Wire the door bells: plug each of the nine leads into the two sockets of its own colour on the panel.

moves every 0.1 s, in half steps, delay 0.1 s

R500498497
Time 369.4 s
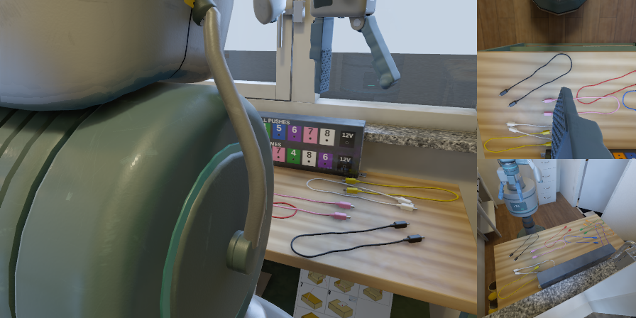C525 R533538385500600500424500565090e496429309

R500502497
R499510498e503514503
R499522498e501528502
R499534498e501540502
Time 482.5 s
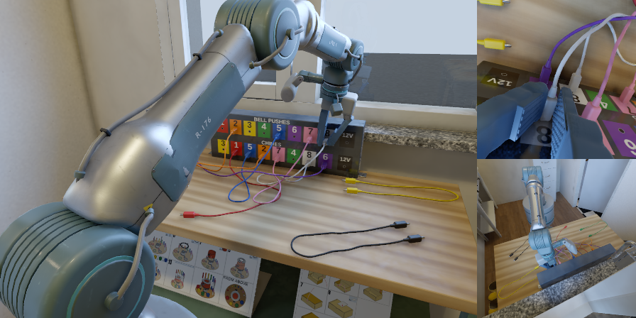C525 R556596474492598518409486538011e505513387

hold
R501496494502500499510
hold
hold
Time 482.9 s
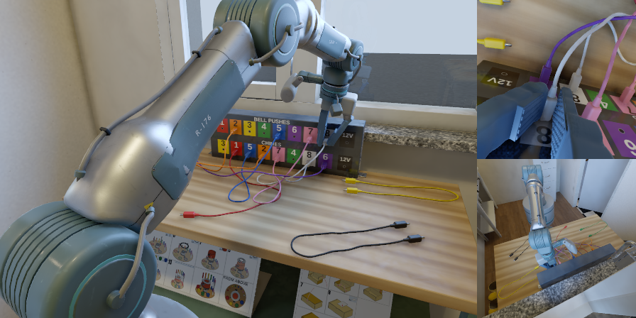C525 R556596474493598518408486538011e505512387

hold
R501492494
R495476488500502500500
R483460486500504500513
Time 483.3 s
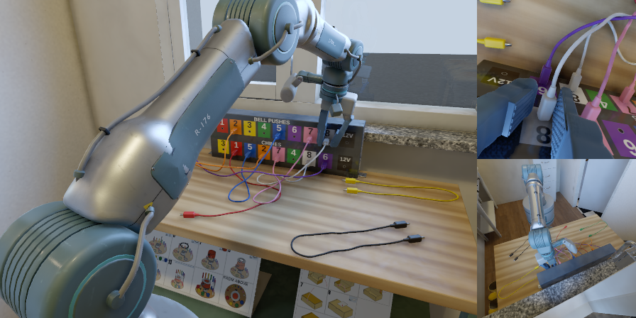C525 R556596474493598519408486538021e505511386

R448462491500512500500
R412476500503522500500
R384488507504534499500
R375492509504542499500
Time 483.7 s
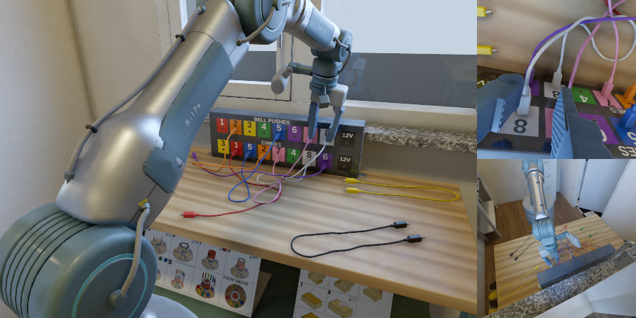C525 R546590472494598520412486546034e497501383

R374494511504548499500
R374494511507552499500
R374494511509554498500
R375496509507558496500
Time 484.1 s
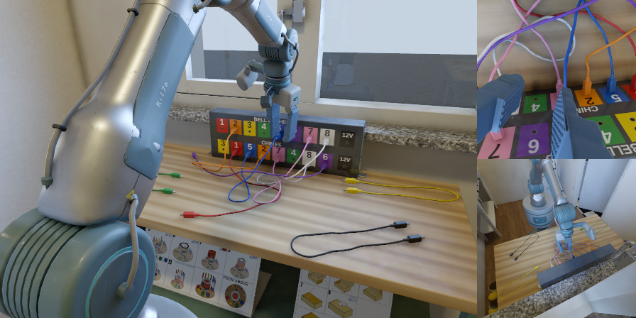C525 R523589475502597524429485569034e481489378

R375500509506560498500
R377506508507562496500
R379514507506562495500
R379518507505560493500
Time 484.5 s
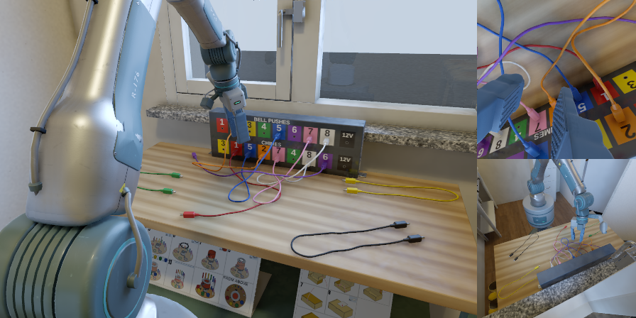C525 R496589477515596525463482591034e465485377

R377520508503558495500
R377520508503556495500
R380524505503552495500
R387532505503546495500
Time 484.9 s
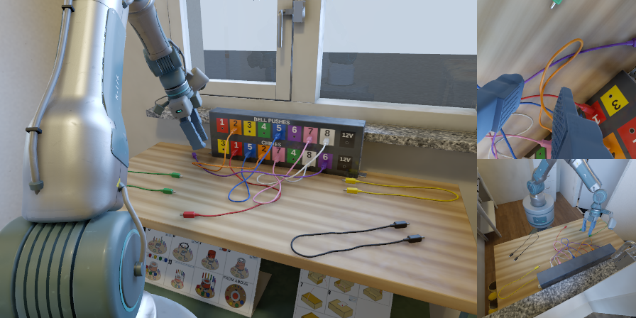C525 R467594480531594517508480598034e450489384

R417552503502536496500
R452568501500528497500
R482568497500518500500
R495556497
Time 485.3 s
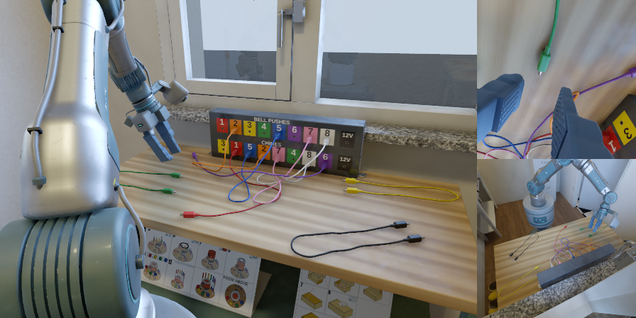C525 R449605481538592508534478591034e439499393

R500530497
hold
hold
hold
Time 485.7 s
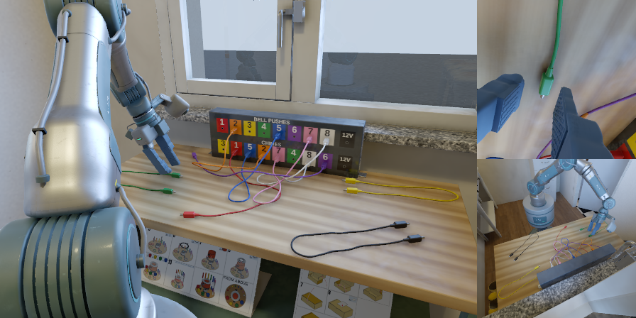C525 R448613481538592507537478590034e438503396

hold
R502514499501500502483
R502528499
R502532499
R502522499500498500500
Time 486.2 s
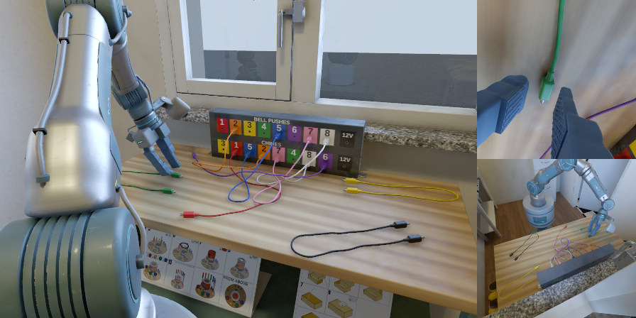C525 R448616481538592507537478590020e438504397

R500514497
R500510497
R499506498
hold
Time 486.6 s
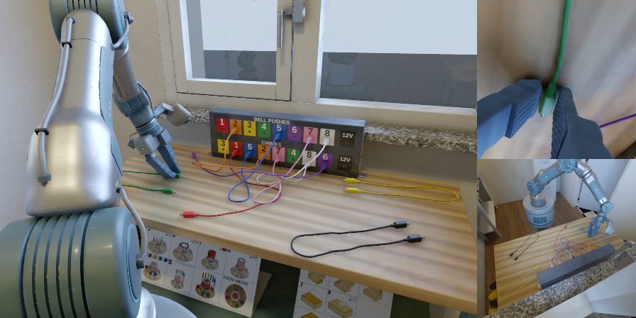C525 R448620481538592507536478590017e438506399

R499502498500500500483
hold
hold
hold
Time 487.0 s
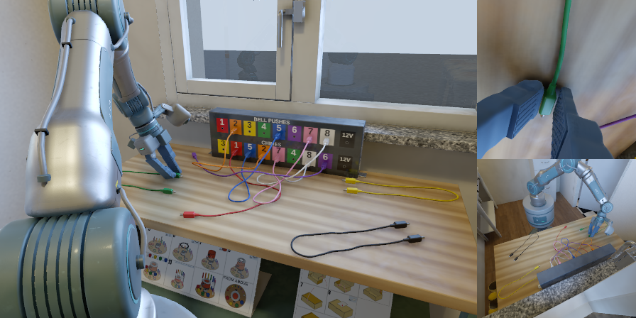C525 R448620481538592508536478590012e438506399

hold
hold
R500496497
R500484497
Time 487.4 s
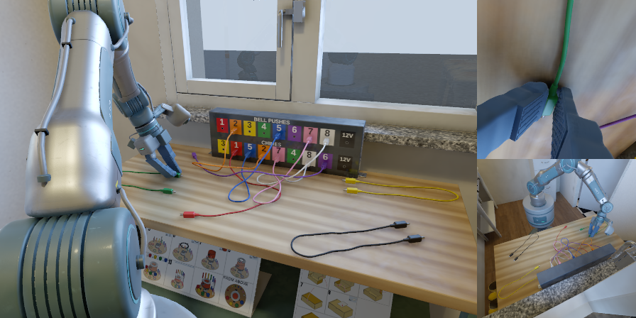C525 R448620481538592508536478590011e438506399

R500468497
R500454497
R500460497
R500478497
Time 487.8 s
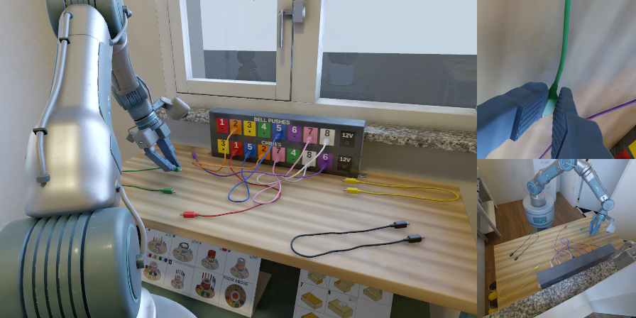C525 R448614481538592508536478590011e439504397

hold
hold
R500466497500498500500
R503434497500494500500
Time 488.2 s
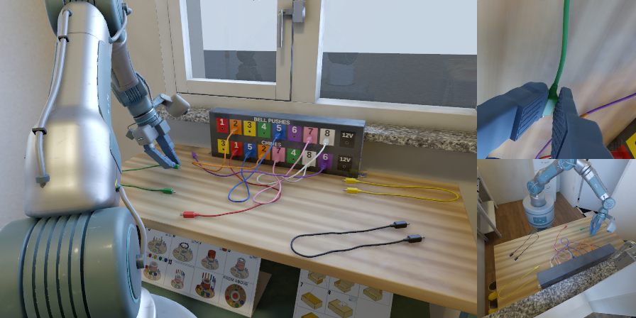C525 R448613481538592507536478590011e439503396

R523410497497484503500
R547414495494472502500
R581430495493462504500
R603452493491456502500
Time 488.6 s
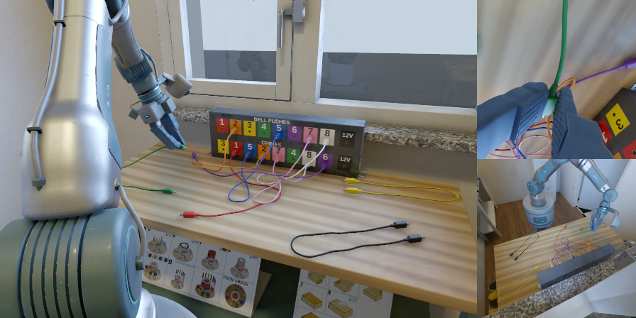C525 R455596481535593511522481596011e443495390

R617464494488452502500
R617470494489448499500
R617472494487444497500
R619476493486442496500
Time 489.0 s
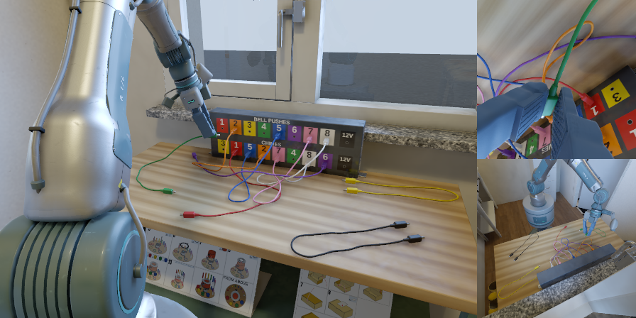C525 R479589480529594514486489598011e455489384

R620482495488440495500
R621492493488440492500
R621496493488442492500
R621498493490442490500
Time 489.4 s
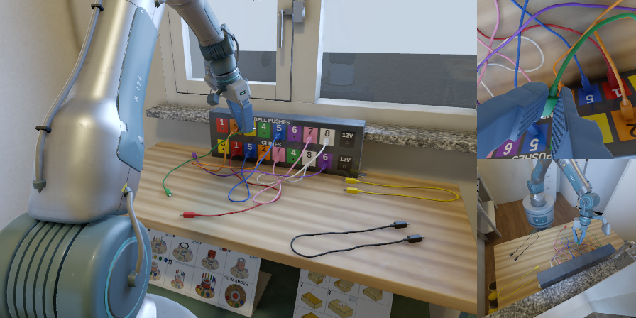C525 R505586479526595517445500584011e466488381

R620508495492444491500
R611524494492448491500
R579558495492454491500
R543586498494460489500
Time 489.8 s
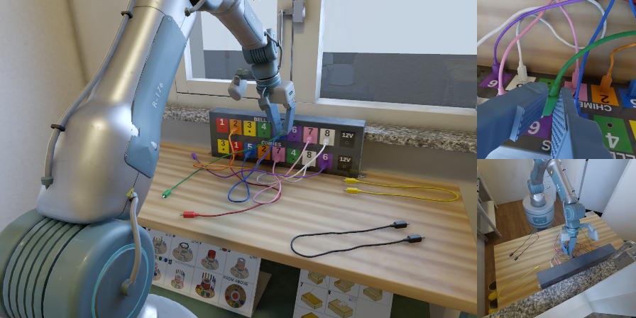C525 R527589478524595521420507560011e479492382

R516592500498470491500
R503580500499478493500
R499562498500486497500
R499546498
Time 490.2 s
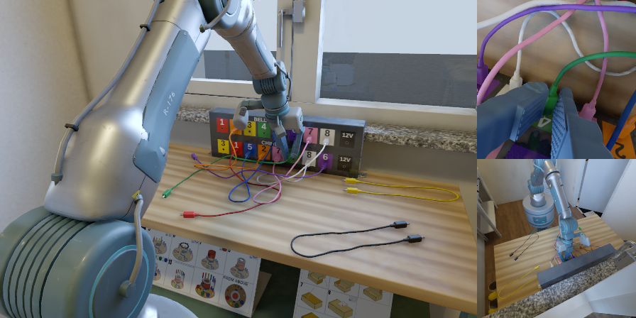C525 R533609479524594524408514538011e484498387

R500524497500498500500
hold
hold
hold
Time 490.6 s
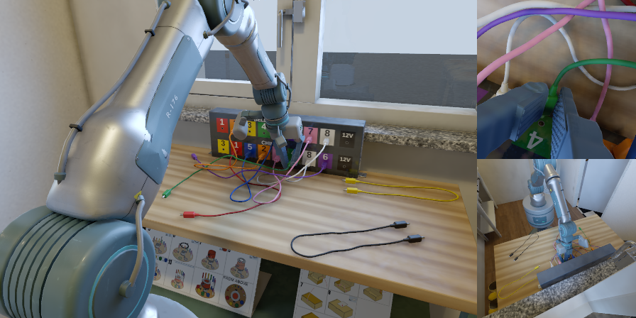C525 R533614479524594524408514536011e485501389

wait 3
R501498502
R502498506
R504498507
R504496507
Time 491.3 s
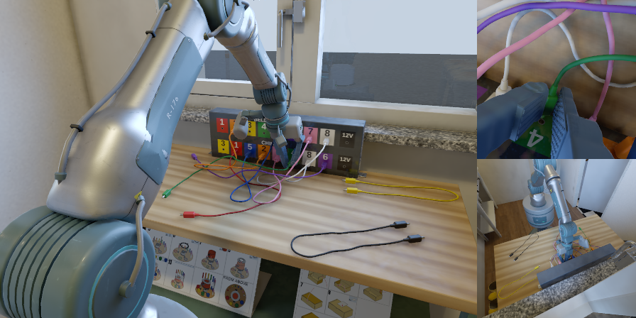C525 R533614480524594524408514536011e485501390

R504496507
R505496509
R505496509
R506496511
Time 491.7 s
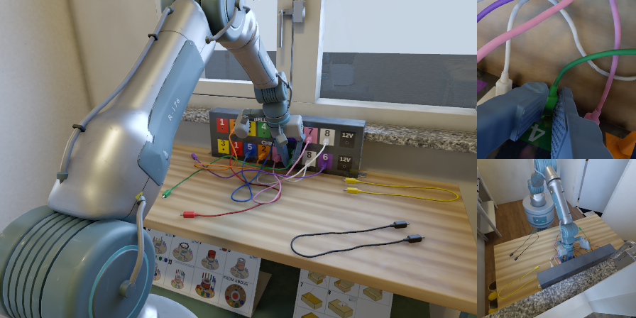C525 R534614482524594524408514536011e485503391

R509496514
R511496517
R510496515
R510496515
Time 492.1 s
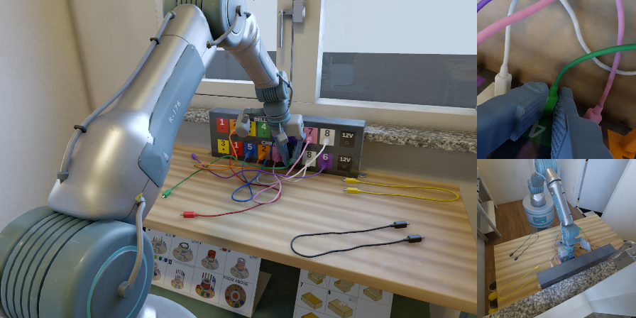C525 R534614484523594523408514536011e486505393

hold
hold
R504496502
R502496496
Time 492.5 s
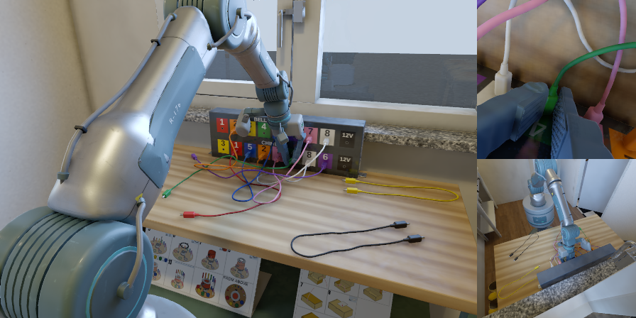C525 R534614484523595523408514536011e486506393

R501496494
hold
hold
R501494494502500499510
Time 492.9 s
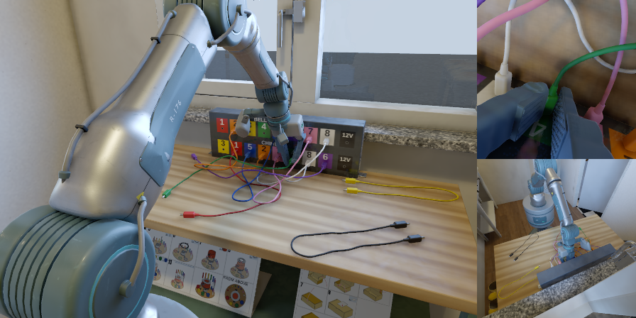C525 R534614484524594524408514536011e486505392

hold
hold
hold
R495490488
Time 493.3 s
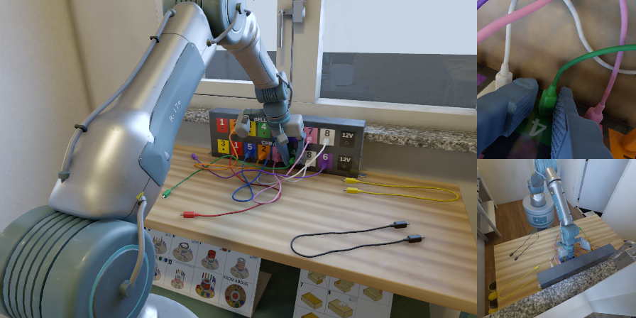C525 R534614484524594525408514536021e486504392

R486478473
R475462451500500500513
R466448430
R465432433500484503500
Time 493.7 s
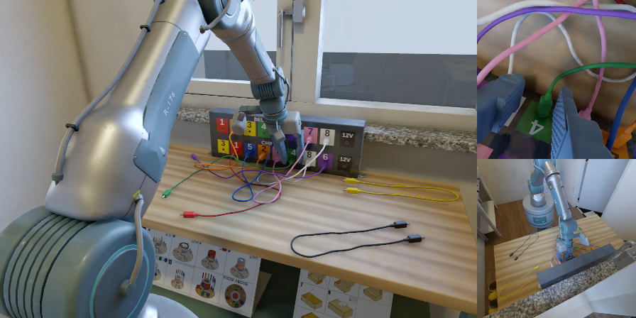C525 R531609477524594525408514536034e483498388

R474414456498458507500
R478412477496440508500
R467426488495432509500
R450454489495432509500
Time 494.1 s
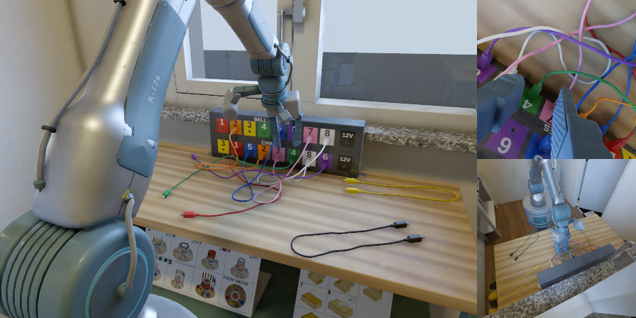C525 R525592468512595530401511505034e480486374

R437484487494432508500
R433504485494432508500
R433510485492432506500
R436512485494434505500
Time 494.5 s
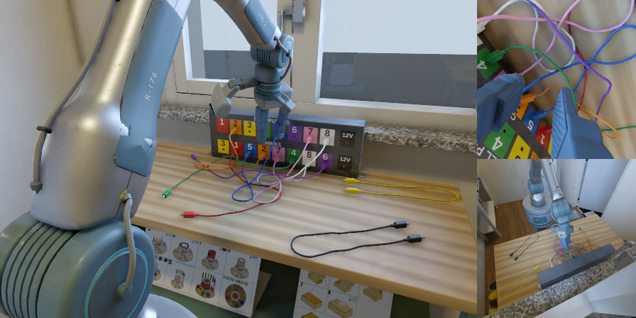C525 R512590466493596526410505456034e479484372

R439512486493434504500
R442512483493434504500
R445512483491434502500
R445512483490434500500
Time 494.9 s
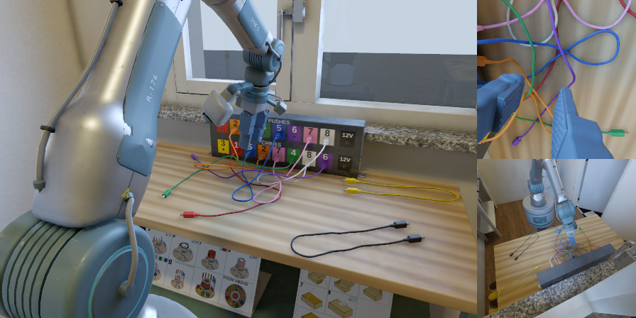C525 R499593463480597514441500419034e478486375

R445510483490432500500
R446512482492434499500
R448512484493434498500
R446510482492434496500
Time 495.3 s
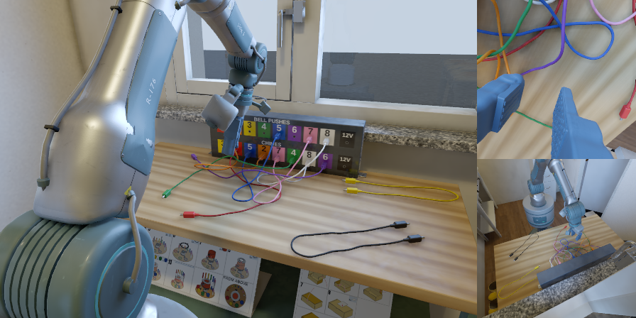C525 R489596461478597499481494402034e475489380

R446512482491434495500
R448512484493434495500
R448512484495434494500
R445512483495434494500
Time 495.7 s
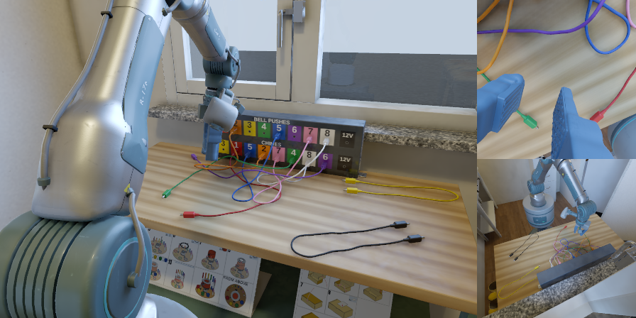C525 R476599457487598482535488407034e468491385

R442512483496434493500
R439516483496436493500
R435518484498436491500
R433522485498438491500
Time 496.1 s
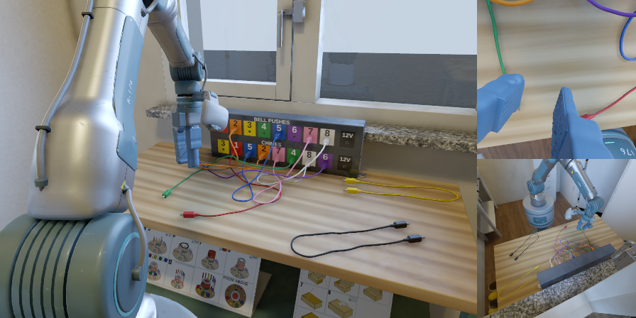C525 R463603454503597476574482435034e459491387

R436528485499444493500
R449536488501458494500
R467544491502474496500
R483536496502488499500
